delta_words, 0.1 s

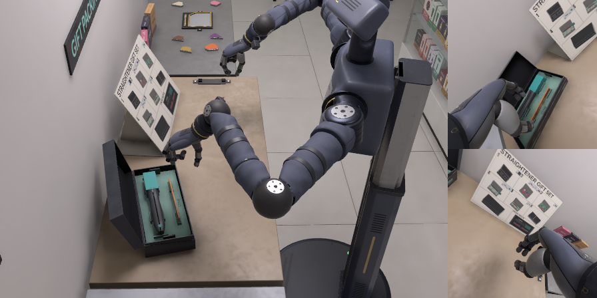R 40 1030 1678, 0 100 0, -99 0 15, 15, tips 15 32 125, 24 62 126, 6 62 125, -10 41 66, -22 39 59. L -110 1023 1168, 1 100 -5, 97 -2 -24, 55, tips 15 -12 124, 23 -82 126, 6 -82 126, -10 -41 66, -22 -39 60. Base. Camera 2112, 0 64 77, 100 -1 0

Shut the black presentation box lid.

R right 0 open 1t500501500m500500500r500500500l500500499 L left 44 up 11 near 32 tipnear 5 ccw 6 tipright 1 open 3t500501500i500499500m500499500r500500500l500500500 B500500500
